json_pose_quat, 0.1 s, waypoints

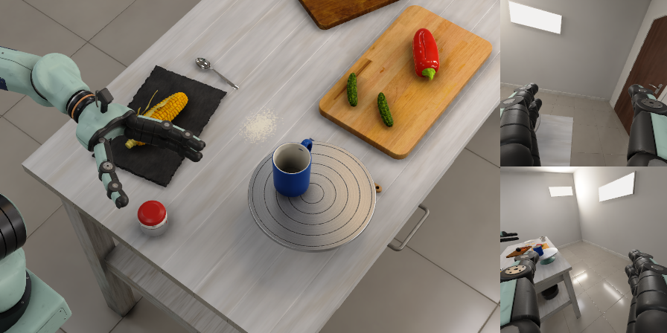R 467 -71 1231, 49 86 -12, 84 -51 -21, 152, tips 0 -92 177, 15 90 178, -15 90 178. L 272 477 1239, 99 -8 -9, -5 -96 27, 152, tips 0 92 177, 15 -91 178, -15 -91 178. Camera 917 -7 2462, -36 41 -84, 78 62 -3
{"right": {"position": [0.467, -0.071, 1.231], "rotation": [0.390, -0.684, -0.307, -0.535], "gripper": 0.152, "thumb": [0.000, -0.092, 0.177], "index": [0.015, 0.090, 0.178], "middle": [-0.015, 0.090, 0.178]}, "left": {"position": [0.272, 0.477, 1.239], "rotation": [0.119, 0.734, 0.073, 0.665], "gripper": 0.152, "thumb": [0.000, 0.092, 0.177], "index": [0.015, -0.091, 0.178], "middle": [-0.015, -0.091, 0.178]}}

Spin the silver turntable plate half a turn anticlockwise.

{"right": {"position": [0.467, -0.070, 1.231]}, "left": {"position": [0.299, 0.506, 1.229], "rotation": [0.085, 0.765, 0.127, 0.625]}}
